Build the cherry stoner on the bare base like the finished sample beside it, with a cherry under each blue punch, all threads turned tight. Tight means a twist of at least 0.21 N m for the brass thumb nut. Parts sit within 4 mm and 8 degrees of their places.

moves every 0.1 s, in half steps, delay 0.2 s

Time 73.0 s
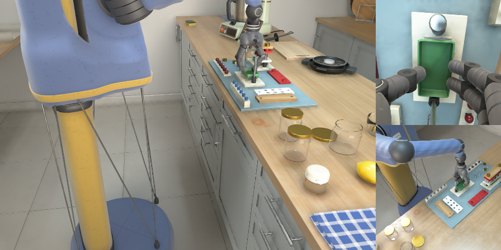C529 R576628631500600500401500485034t500469677i515525678m485525678e583487537

R494512498
R496514502
R496508502
hold
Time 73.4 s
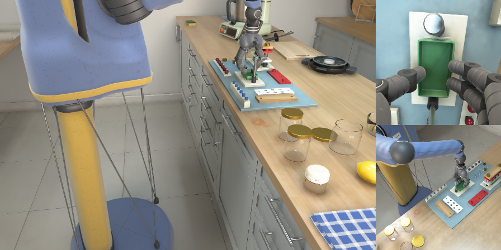C529 R576631631500600500401500485034t500469677i515525678m485525678e584489538

hold
R497498501t500511497i500492498m500492498
R497496501t500506498i500499499m500499499
Rt500499500i500506500m500506500
Rt500497500i500508500m500508500
Rt500495500i500508500m500508500
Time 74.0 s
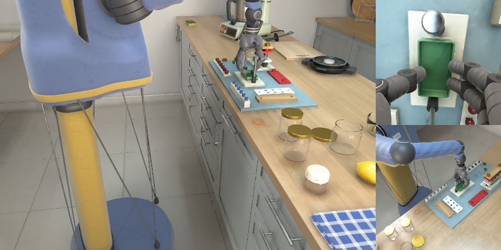C529 R575631631500600500401500485034t500469676i515526678m485526678e584489538

Rt500497500i500505500m500505500
R497496501t500501500i500499500m500499500
R497486501t500505499i500495499m500495499
R500476500500502500500t500502500i500498500m500498500
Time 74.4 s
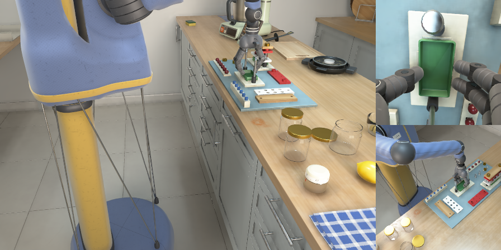C529 R575631631500600500401500485045t500466676i515533678m485533678e584489538

R512468493500514500500t500503500i500498500m500497500
R527468484500530500500t500499501i500501501m500501501e501492472
R544476474500548500500e506502461
R555486464500562500500t500499500m500501500e509514453
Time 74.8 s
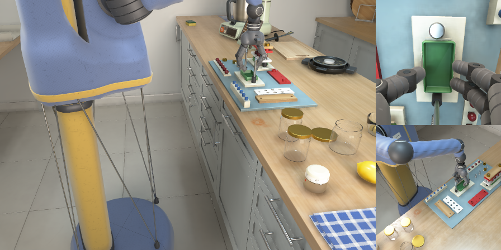C529 R578626630500600500400500493039t500469676i515530678m485530678e584487535

R556494458500568500500e511522447
R552498453500568500500e511524447
R544500447500570500500
R534504444500570500500
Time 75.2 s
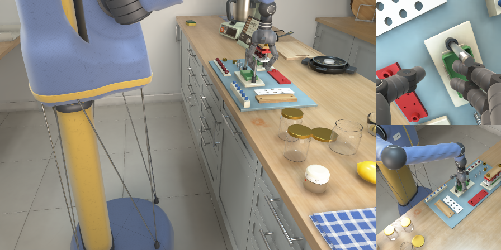C529 R591624619500600500411500545041t500468676i515531678m485530678e586489522

R524508437498568499500
R516512432499568497500e504526436
R507516431501568498500e502526432
R501522429500566500500e501532429
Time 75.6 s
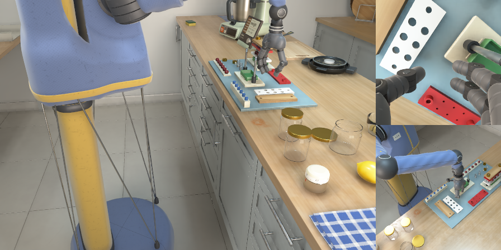C529 R598626606500600500446500584041t500468676i515531678m485531678e587495507

R499528440500554500500e501534448
R499532458500538500500
R498524482500520500500
R495512497
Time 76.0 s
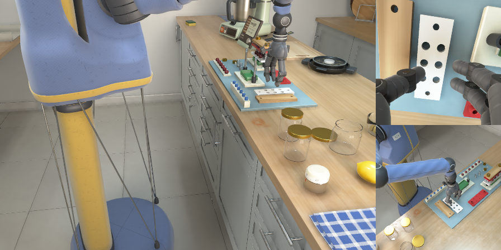C529 R598633592500600501484499599041t500468676i515531678m485531678e587501495

R497502501
R497498501
hold
hold
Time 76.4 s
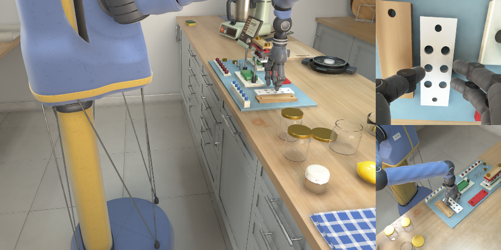C529 R598635592500600500487500599041t500468676i515531678m485531678e587503494

hold
hold
hold
R498496503
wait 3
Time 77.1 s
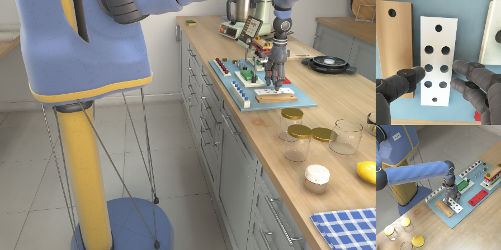C529 R598635592500600500487500599041t500468676i515531678m485531678e588503494

R497512501
R499524502
R499518502
R497504501
